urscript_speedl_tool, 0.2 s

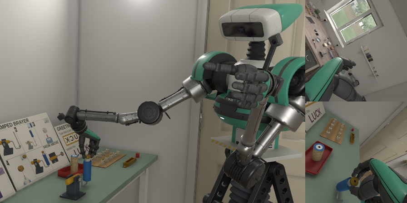R -266 509 1651, -1 100 -2, 64 2 77, 20, tips 15 29 124, 24 65 125, 6 64 125, -10 43 56, -22 41 51. L 139 49 737, -91 -15 -38, -36 -14 92, 96, tips 15 12 123, 21 -106 124, 4 -106 125, -13 -107 122, -28 -104 102. Base. Camera 658, 1 15 99, 100 -5 0

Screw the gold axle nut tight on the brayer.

speedl(in_tool([0.000, -0.003, 0.003, 0.00, -0.03, -1.64]), a=5) # right
rq_move(191) # right
set_thumb([-0.002, -0.012, 0.001]) # right
set_index([0.000, 0.017, 0.001]) # right
set_middle([0.000, 0.018, 0.002]) # right
set_ring([0.000, 0.000, 0.000]) # right
set_little([0.000, 0.000, 0.000]) # right
speedl(in_tool([0.000, 0.000, 0.000, 0.00, 0.00, 0.00]), a=5) # left
rq_move(0) # left
set_thumb([0.000, 0.000, 0.000]) # left
set_index([0.000, 0.000, 0.000]) # left
set_middle([0.000, 0.000, 0.000]) # left
set_ring([0.000, 0.000, 0.000]) # left
set_little([0.000, 0.000, 0.000]) # left
set_base([0.000, 0.000, 0.00])
